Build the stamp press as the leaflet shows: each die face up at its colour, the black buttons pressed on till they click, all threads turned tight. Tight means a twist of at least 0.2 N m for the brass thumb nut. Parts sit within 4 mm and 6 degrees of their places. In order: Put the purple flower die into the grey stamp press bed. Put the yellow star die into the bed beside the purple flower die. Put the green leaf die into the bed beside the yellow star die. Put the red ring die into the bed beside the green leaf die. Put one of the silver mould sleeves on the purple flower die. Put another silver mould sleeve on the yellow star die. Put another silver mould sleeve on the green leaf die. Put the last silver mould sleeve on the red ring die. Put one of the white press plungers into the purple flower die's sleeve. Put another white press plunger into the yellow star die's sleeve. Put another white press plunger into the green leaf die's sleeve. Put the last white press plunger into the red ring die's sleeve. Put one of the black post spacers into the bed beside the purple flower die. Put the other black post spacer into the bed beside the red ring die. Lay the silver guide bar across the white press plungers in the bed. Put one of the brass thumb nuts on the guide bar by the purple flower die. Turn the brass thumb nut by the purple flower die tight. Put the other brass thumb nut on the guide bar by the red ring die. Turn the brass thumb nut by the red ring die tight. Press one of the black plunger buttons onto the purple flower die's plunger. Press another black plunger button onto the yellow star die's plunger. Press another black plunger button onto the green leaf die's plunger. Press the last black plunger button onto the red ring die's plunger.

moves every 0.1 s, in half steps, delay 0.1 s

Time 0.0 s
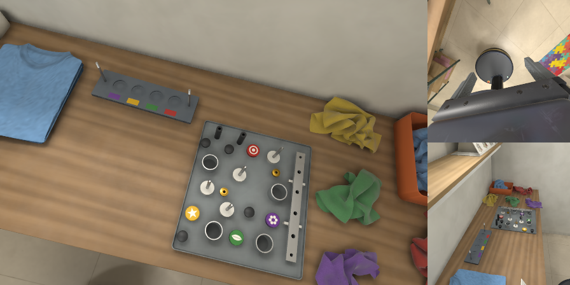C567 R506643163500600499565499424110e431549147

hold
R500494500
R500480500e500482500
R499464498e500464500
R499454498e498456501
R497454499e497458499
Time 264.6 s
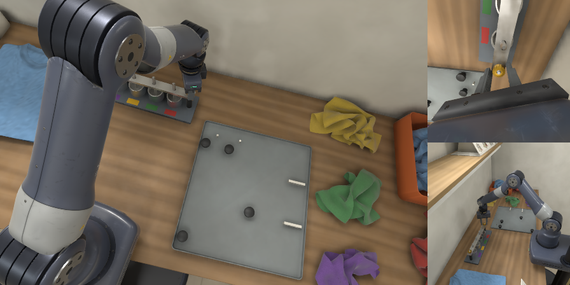C567 R505679366500600500461500592034e476564309

R499498498502434499483
R499498498500464500500
hold
hold
R501498497500506500500
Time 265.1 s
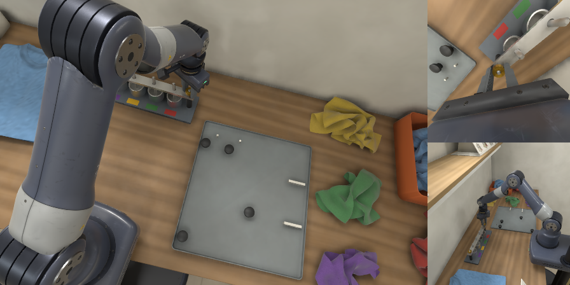C567 R505679366500600500427500569026e475564309

R501498497500526500500
R501498497500550500500
R501498497500580500500
R501498497500604500500
R501498497500616500500
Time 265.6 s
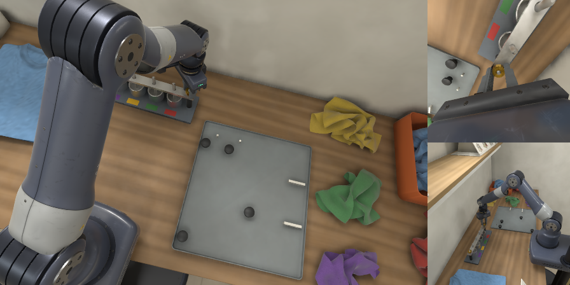C567 R505679366500600500457500590026e475564309

R501498497500616500500
R501498497500616500500
R501498497500616500500
R501498497501616502500
R501498497501616502500
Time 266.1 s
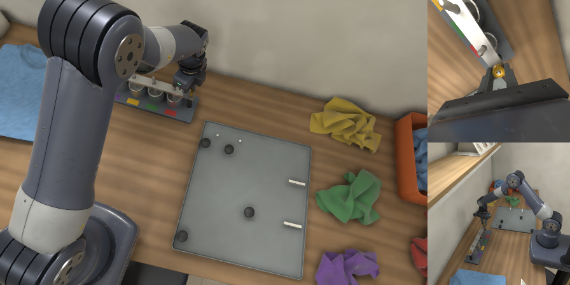C567 R505679366501600500561499579026e475564309

R501498497498616501500
R501498497498618501500
R501498497501618502500
R501498497501616502500
R501498497501616502500
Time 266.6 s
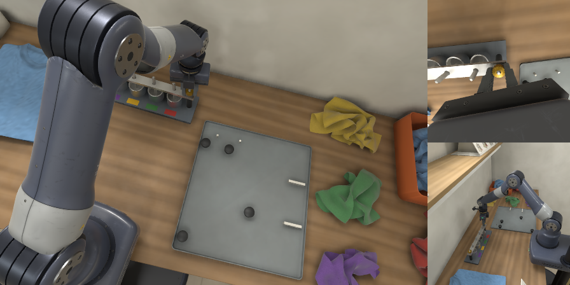C567 R505679366501600500595500469026e475564309

R501498497501616502500
R501498497501618502500
R501498497501616502500
R501498497501616502500
R501498497501616502500
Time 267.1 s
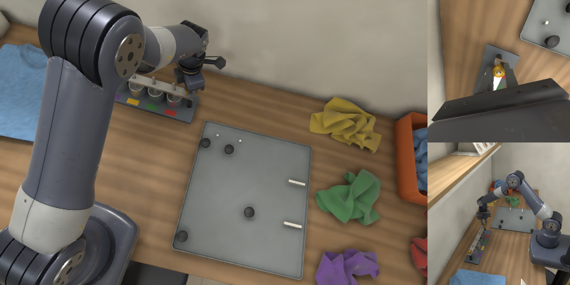C567 R505679366500600500515500401026e475564309

R501498497500616500500
R501498497500616500500
R501498497500616500500
R501498497500618500500
R501498497500616500500
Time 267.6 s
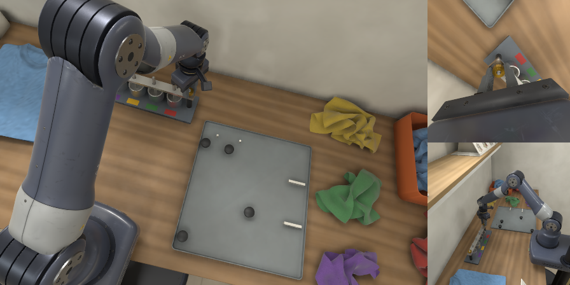C567 R505679366500600500419500442026e475564309

R501498497500612500500
R501498497501592502500
R501498497501568502500
R501498497500536500500
hold
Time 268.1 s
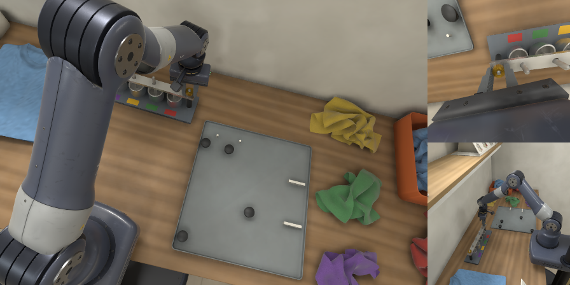C567 R505679366501600501402500522026e475564309

hold
R501498497500500500510
R501498497500500500508
hold
hold
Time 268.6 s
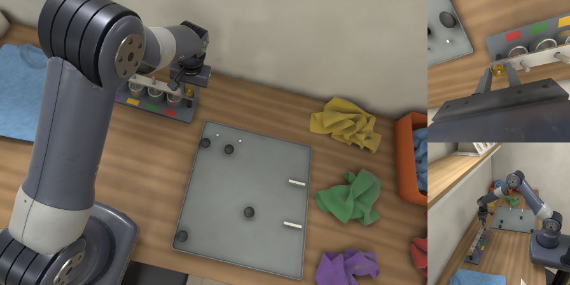C567 R506679366501600500403500524034e475564309

R499498498500496500500
R499500498500476500500
R499500498500452500500
R499498498500424500500
R499498498500400500500
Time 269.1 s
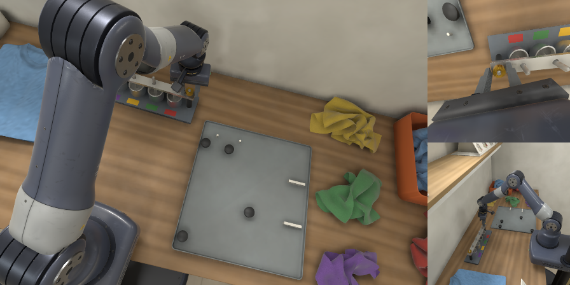C567 R505679366500600500400500498034e475564309

R499498498500392500500
R499498498500392500500
R501498497500390500500
R501498497500388500500
R499500498500390500500
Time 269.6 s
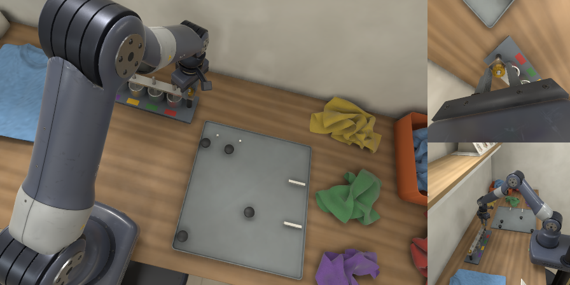C567 R505679366500600500442500419034e475564309

R499500498500390500500
R500498500500390500500
R501498497500390500500
R501498497502390499500
R499498498502392499500
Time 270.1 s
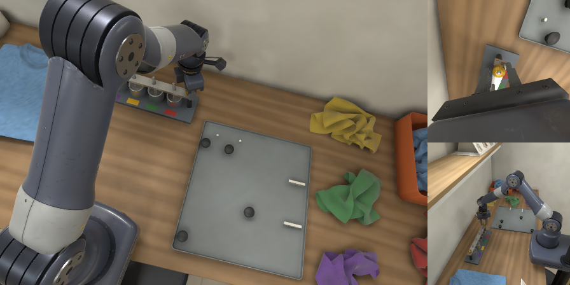C567 R505679366500600500542500409034e475565309

R499498498500390500500
R499498498500390500500
R501498497500390500500
R501498497500392500500
R499500498500390500500
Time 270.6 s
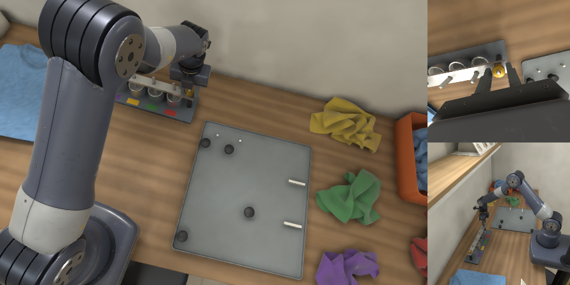C567 R505679366500600500600500501034e476564309

R499500498500394500500
R499498498502412499500
R501498497502438499483
R501498497500468500500
R499498498500490500500
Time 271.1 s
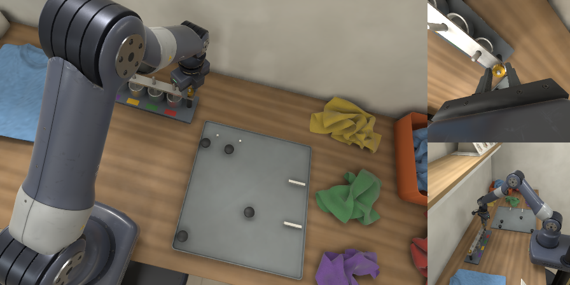C567 R505679366500600501570500571027e476564309

hold
R499498498500504500500
R499498498500522500500
R499498498500546500500
R499498498500574500500
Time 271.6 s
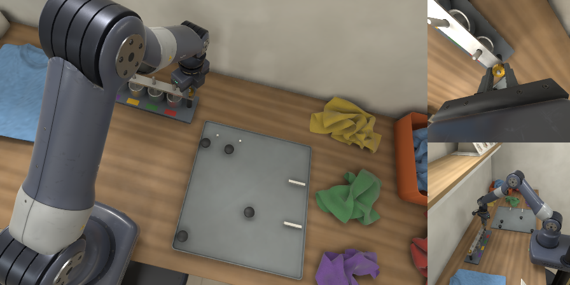C567 R505679366500600501577500564026e475564309

R499498498500596500500
R500498500498604501500
R502498499498604501500
R502498499500606500500
R502498499500606500500
